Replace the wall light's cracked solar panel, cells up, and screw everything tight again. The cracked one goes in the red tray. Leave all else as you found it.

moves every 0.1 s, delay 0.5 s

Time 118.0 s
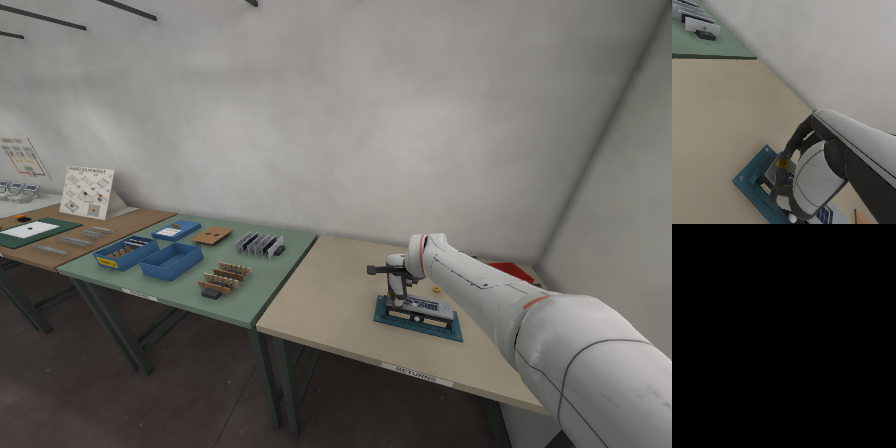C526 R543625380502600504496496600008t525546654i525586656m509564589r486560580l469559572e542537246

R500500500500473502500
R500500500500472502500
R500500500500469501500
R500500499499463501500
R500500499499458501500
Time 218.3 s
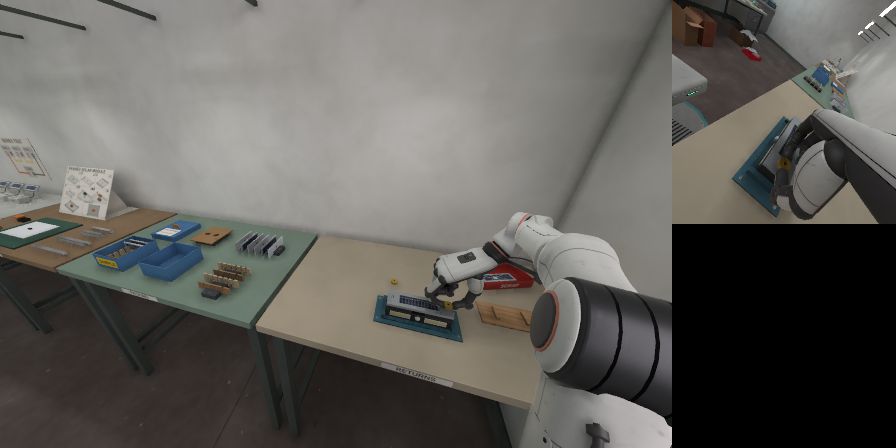C526 R579625370496600501403496526007t524545654i525586656m509561597r487557587l470557578e560543279

R500499498501533498500
R500498498501528499500
R500499498501525499500m500501499r500502499
R500499498501524498500
R500499499501522498500
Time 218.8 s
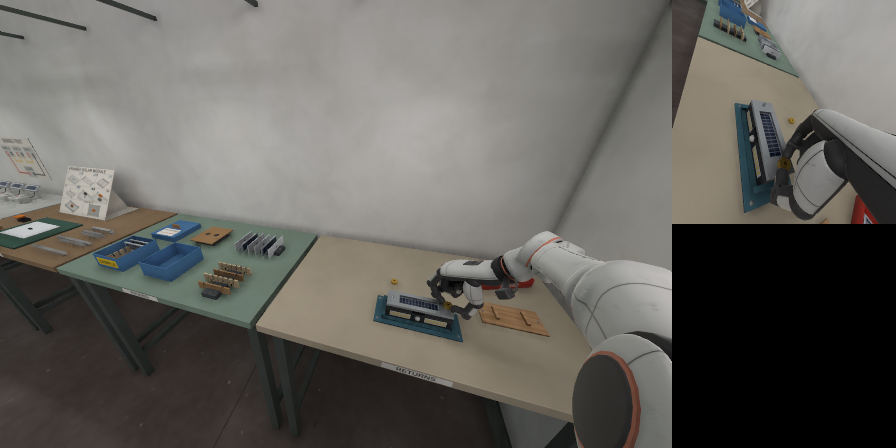C526 R580625370498600503455496589007t524545654i525586656m509561591r486558581l469559574e545537257

R500499499500520499500
R500499499500519499500
R500499499500519499500
R500499499500519499500
R500499499500520499500
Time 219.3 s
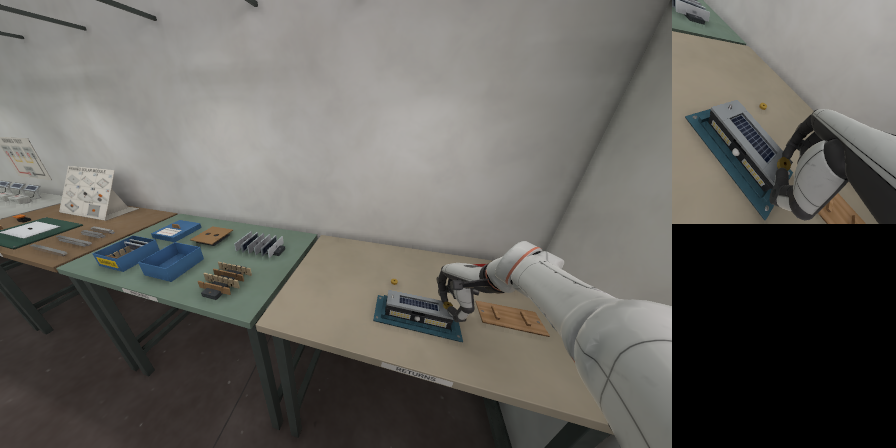C526 R580625369500600504505496600008t524545654i525586656m509564589r486561580l469559572e538537245

R500499499500521500500
R500499499500521500500
R500499500500520499500
R500499500499522499500
R500499499499529500500
